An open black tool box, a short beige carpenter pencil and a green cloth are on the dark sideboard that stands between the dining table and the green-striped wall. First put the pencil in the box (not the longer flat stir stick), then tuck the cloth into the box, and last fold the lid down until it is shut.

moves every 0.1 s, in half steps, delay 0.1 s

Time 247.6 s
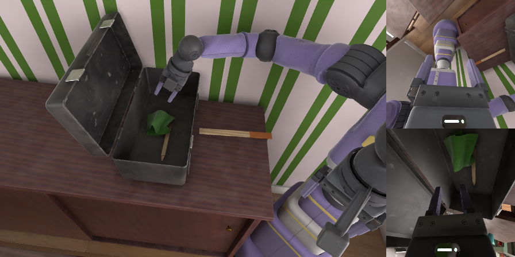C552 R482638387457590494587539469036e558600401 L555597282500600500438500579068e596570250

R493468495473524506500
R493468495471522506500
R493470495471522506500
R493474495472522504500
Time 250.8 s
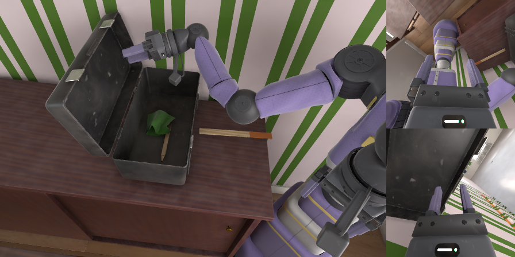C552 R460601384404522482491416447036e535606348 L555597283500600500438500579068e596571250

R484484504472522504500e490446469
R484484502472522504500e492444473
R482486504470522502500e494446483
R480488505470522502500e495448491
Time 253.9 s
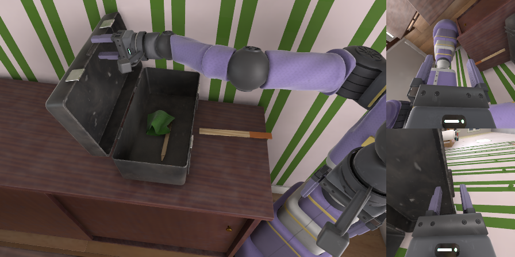C552 R441597388402514511486401502036e531578348 L555597283500600500438500579068e596570250

Re497506521
R504498499
hold
R506496499500500500476
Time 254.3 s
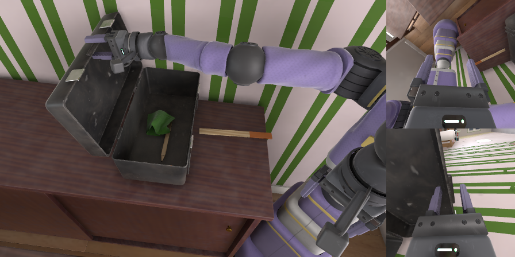C552 R438598388402514512486401502036e530579351 L555597282500600500438500579068e596571250

hold
R506498499
hold
hold
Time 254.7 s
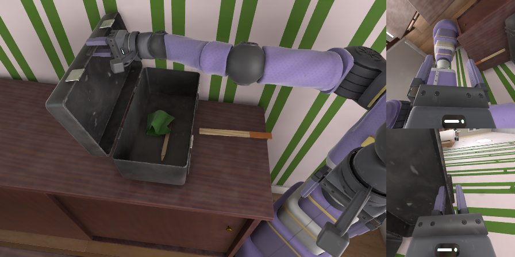C552 R438598388402514512486401502013e530579351 L555597283500600500438500579068e596571250

hold
hold
Re499500508
R504496497
hold
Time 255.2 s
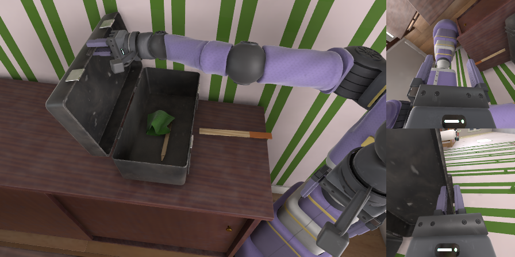C552 R438598388402514512486401502013e530578352 L555597283500600500438500579068e596571250

hold
R520492497501500508500e503492492
R538488495502500514500e505480475
R557488490503502518500
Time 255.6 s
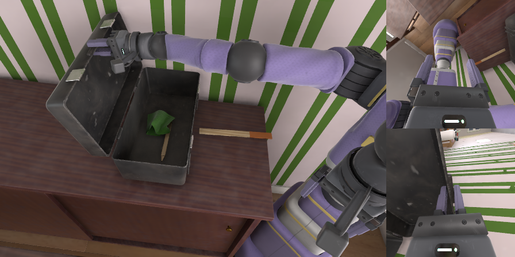C552 R439597388401512512488401501013e531576351 L555597283500600500438500579068e596571250

R573488490503502520497
R577494489503500518500
R576500491502500516500
R576504491502500514497
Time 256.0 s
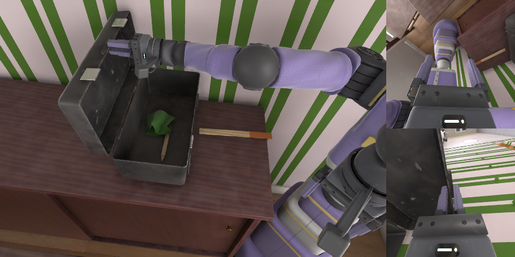C552 R453595386401498512501400500010e533573340 L555597282500600500438500579068e596571250

R556506494
R524502499501500504497
hold
hold
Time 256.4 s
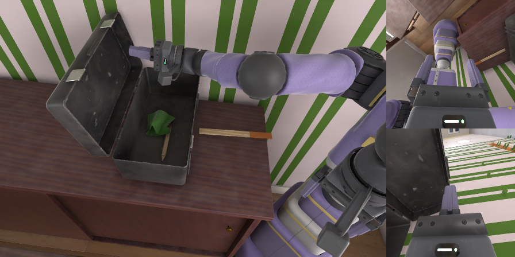C552 R464596385401492513508400498000e534573336 L555597283500600500438500579068e596571250

hold
hold
hold
R502498500500500500536
R490498501499500496500
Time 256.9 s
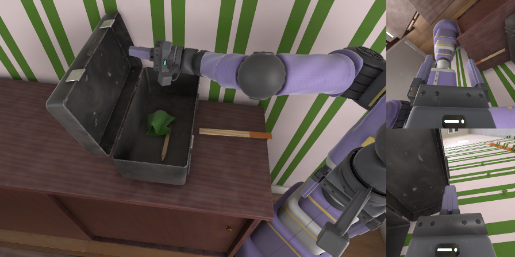C552 R463596385401492513508400499000e534573336 L555597283500600500439500579068e596571250

R476496503499500490500
R466496505498500486500
R462498505497500482500
R460498506497500482500
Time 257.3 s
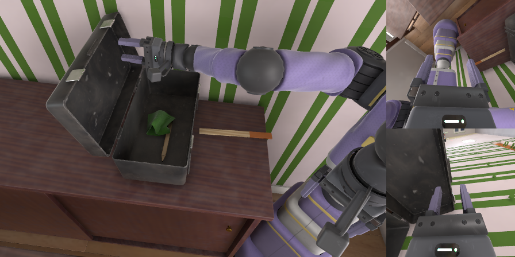C552 R457596385401500513500400500036e533572338 L555597283500600500438500579068e596571250

R460496506497498482500
R460498506498498486500
R462500505499500490500
R466500505e494508541
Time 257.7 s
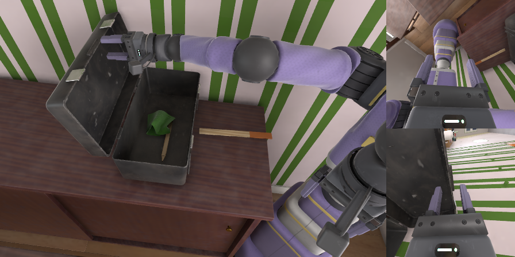C552 R447597387401512512488401501036e532571344 L555597283500600500438500579068e596571250

R468500504500500498500e494516541
R472500504e497522535
R478502501
R490500501
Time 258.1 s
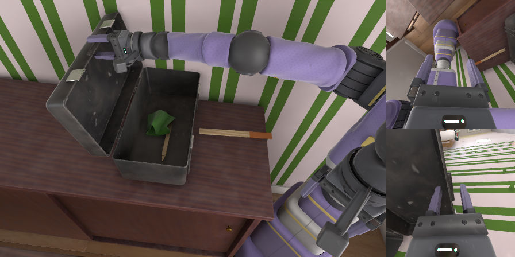C552 R439597388402514512486401502036e531573352 L555597283500600500438500579068e596571250

hold
hold
R508498497500500500497
hold
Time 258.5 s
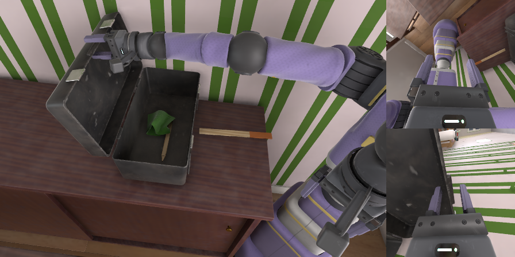C552 R437598388402514512486401502036e531575354 L555597282500600500438500579068e596571250

hold
R506498499500500500497
hold
R506496499500500500497
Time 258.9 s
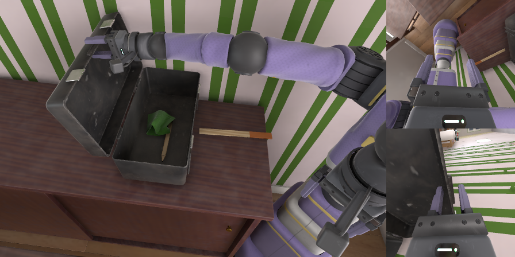C552 R437598388402514512486401502030e531575354 L555597283500600500438500579068e596570250

hold
R506498499500500500497
R506498499
R506498499500500500497
